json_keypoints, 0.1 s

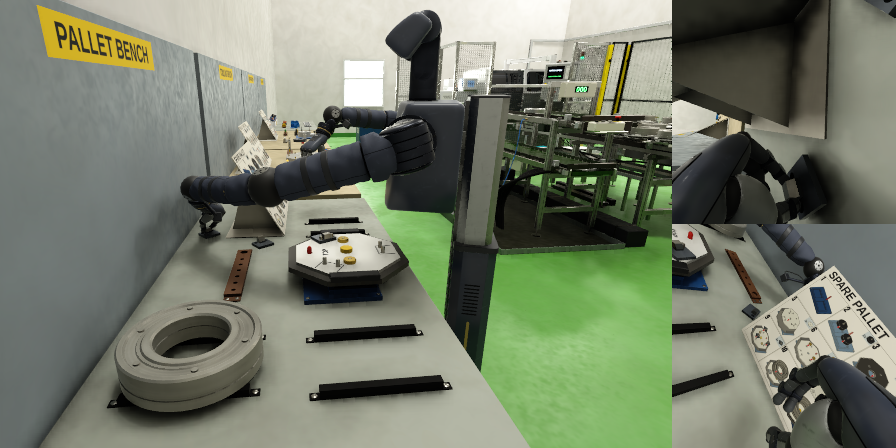R 440 -310 171, 0 0 -100, 57 82 0, 22, tips 15 28 124, 24 65 125, 7 65 125, -10 40 66, -21 39 60. L 724 -6 26, 54 -19 -82, 35 94 1, 4, tips 16 -34 123, 15 -62 125, 7 -44 66, -10 -40 58, -21 -40 52. Base. Camera 12 1100 463, 23 -92 -32, -97 -24 0
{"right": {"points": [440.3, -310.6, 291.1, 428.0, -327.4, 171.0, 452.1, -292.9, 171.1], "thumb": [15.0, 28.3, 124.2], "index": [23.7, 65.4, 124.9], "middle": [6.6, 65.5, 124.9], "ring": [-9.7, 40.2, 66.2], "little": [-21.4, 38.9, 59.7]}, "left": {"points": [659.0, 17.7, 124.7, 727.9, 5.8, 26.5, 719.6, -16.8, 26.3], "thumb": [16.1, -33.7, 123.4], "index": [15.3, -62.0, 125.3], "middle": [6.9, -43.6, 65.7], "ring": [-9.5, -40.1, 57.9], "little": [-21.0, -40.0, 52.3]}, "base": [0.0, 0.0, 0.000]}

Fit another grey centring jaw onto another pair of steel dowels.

{"right": {"points": [439.7, -310.3, 291.1, 427.3, -327.4, 171.1, 451.7, -292.5, 171.2], "index": [23.7, 65.5, 124.9], "middle": [6.7, 65.8, 124.9], "ring": [-9.8, 40.2, 66.3], "little": [-21.0, 39.7, 58.9]}, "left": {"points": [647.1, 27.5, 147.1, 714.0, 11.6, 48.2, 706.4, -7.0, 48.1], "thumb": [20.7, -73.3, 101.7], "index": [24.5, -20.1, 100.2], "middle": [6.9, -43.5, 64.1], "ring": [-10.4, -41.0, 57.1], "little": [-20.9, -40.7, 51.4]}}
